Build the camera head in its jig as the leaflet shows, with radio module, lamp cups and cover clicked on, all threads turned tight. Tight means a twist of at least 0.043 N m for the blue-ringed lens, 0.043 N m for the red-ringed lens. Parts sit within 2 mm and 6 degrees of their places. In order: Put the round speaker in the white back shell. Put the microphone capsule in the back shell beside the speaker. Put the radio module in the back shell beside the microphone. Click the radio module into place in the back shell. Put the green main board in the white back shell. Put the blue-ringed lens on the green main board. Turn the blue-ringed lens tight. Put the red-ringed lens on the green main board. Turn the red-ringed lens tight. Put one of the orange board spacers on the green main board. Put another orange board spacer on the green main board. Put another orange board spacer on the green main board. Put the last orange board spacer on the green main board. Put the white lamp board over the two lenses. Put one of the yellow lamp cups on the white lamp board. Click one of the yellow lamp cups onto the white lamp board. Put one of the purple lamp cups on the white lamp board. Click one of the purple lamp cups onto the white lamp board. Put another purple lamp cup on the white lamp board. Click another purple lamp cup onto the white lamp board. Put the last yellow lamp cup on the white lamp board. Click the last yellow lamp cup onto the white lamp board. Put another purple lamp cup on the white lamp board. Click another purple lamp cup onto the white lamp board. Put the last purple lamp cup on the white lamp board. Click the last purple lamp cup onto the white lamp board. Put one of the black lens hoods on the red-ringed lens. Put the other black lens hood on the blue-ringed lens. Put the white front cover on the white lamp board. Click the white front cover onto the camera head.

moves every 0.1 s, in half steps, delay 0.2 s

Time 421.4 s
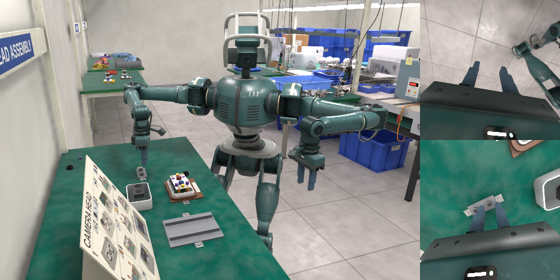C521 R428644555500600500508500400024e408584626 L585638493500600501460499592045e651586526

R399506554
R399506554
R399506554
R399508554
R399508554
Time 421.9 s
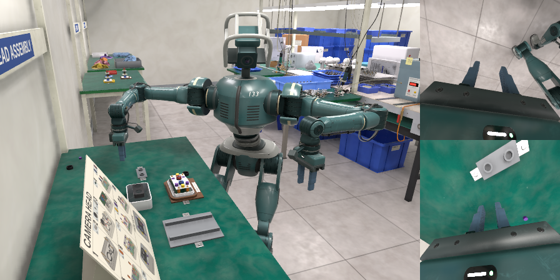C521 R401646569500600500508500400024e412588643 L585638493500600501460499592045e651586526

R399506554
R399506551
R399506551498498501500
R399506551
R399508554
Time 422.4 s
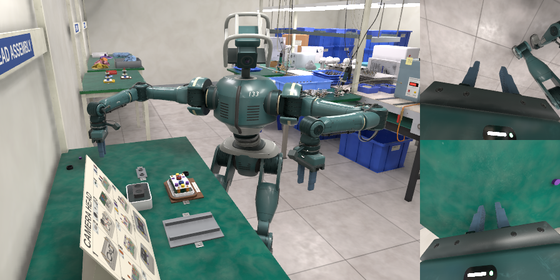C521 R374648583500600501508501400024e413588647 L585638493500600501460499592045e651586526

R401510550
R414518544
R429524534
R454528521
R475526510
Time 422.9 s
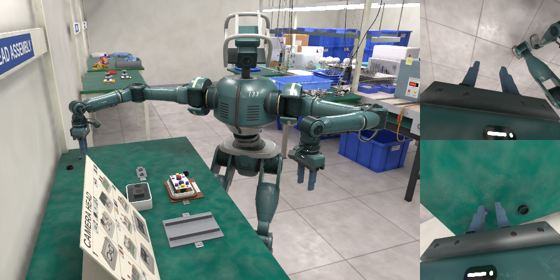C521 R349650597500600500509500400024e411588639 L584638493500600501460499592045e651586526

R491516504
R497506499
hold
hold
hold
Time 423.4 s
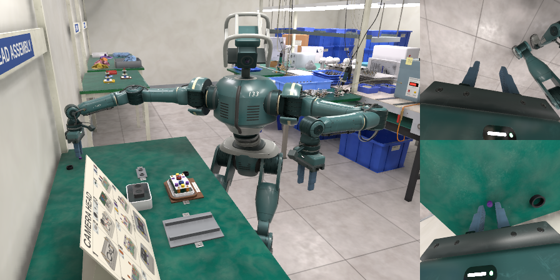C521 R342655600500600500509500400024e409589633 L585638493500600501460499592045e651586526

hold
hold
R502506499
R503514501
R501516502
R501512502
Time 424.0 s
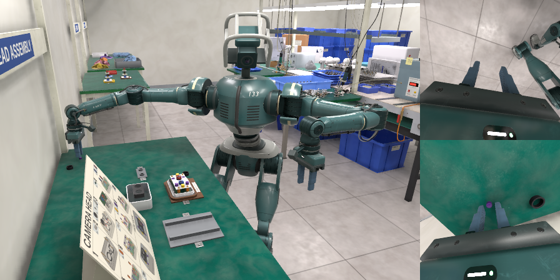C521 R342656600499600500509500400024e409589633 L585638493500600501460499592045e651586526

R500510500
R500508500
hold
hold
R500500500500500500486
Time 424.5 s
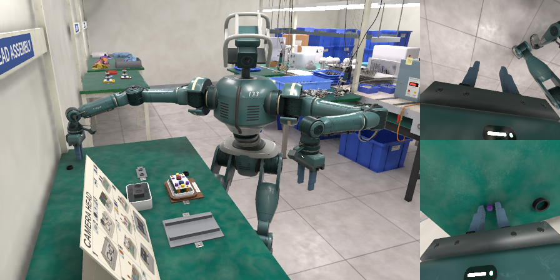C521 R343659600499600500509500400024e409589632 L584638493500600501460499592045e651586526

hold
hold
hold
R502498499
R505486497500502500500
R512474492500504500500
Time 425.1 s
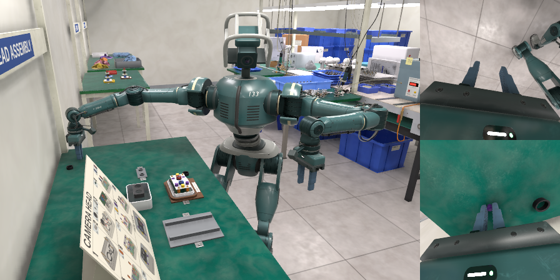C521 R343659600499600500509500400012e409589632 L585638493500600501460499592045e651586526

R533468480500508500500
R558468464500512500500
R579474452500514500500
R593480445500516500500
R598486441502516499500
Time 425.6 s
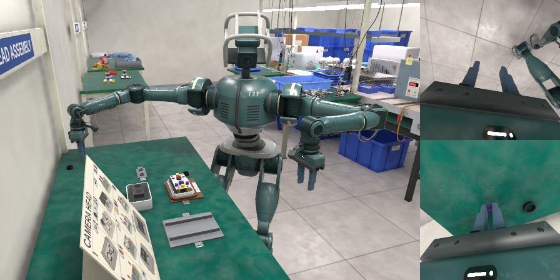C521 R347654597499600500505500400012e410588639 L584638493500600501460499592045e651586526

R600488440499516498500
R600490440499516498500
R600490440499516498500
R600490440501516497500
R600490440501516497500
